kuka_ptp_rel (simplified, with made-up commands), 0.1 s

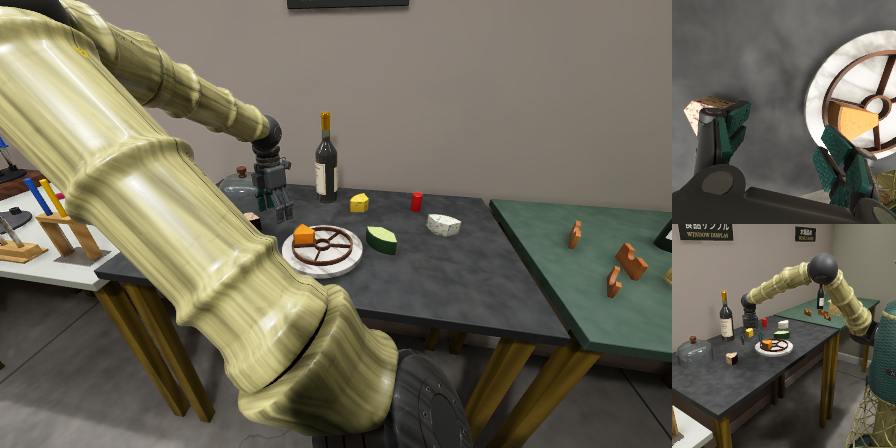R joints 134 -1 -69 108 48 -64 29, 489 -686 101, -1 0 -100, -89 46 1, 89. Torso joints 569. Base. Head -70 32. Camera 81 -85 492, 29 -80 -52, -94 -34 0

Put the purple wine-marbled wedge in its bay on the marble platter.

PTP_REL {A1 -2.20, A2 0.15, A3 -0.12, A4 -2.92, A5 1.17, A6 -1.22, A7 7.19}
